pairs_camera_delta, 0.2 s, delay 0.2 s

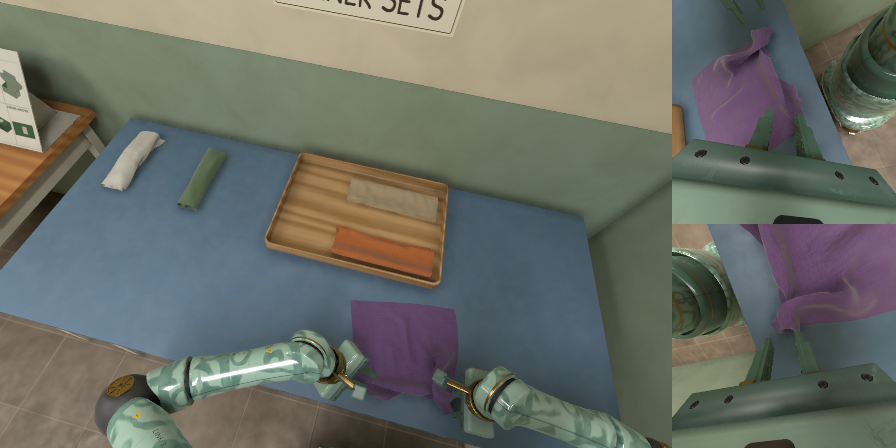R 266 392 731, -5 52 85, 23 -83 52, 30. L 65 344 747, 57 50 65, -65 76 -1, 29. Base. Camera 874, 5 -53 -85

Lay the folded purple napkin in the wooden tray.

R: position x=+1 y=-13 z=-7 rotation rx=-0.2 ry=-0.9 rz=-1.0 | L: position x=-9 y=-13 z=-6 rotation rx=-5.1 ry=-11.9 rz=-8.7 | base forward=+0 left=+0 turn_left=+0.0
